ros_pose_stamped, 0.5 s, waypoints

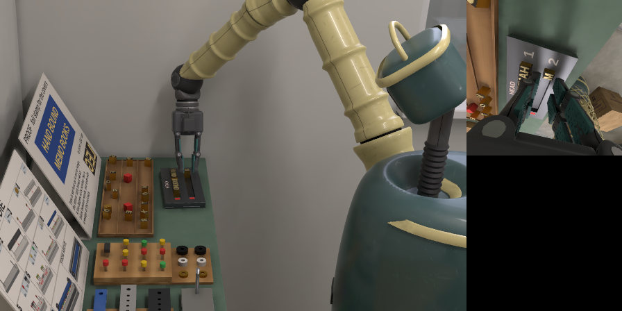R 625 -517 51, -12 33 -94, -94 -33 0, 24. Base. Camera 214 1326 997, 14 -89 -43, -98 -18 5
pose: {position: {x: 0.6252, y: -0.5166, z: 0.0509}, orientation: {x: -0.802, y: 0.570, z: 0.146, w: 0.104}}
gripper: {position: 0.0241}
base: {forward: 0.0000, left: 0.0000, turn_left: 0.000}

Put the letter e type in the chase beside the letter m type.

pose: {position: {x: 0.6375, y: -0.4804, z: 0.0746}, orientation: {x: -0.791, y: 0.582, z: 0.154, w: 0.113}}
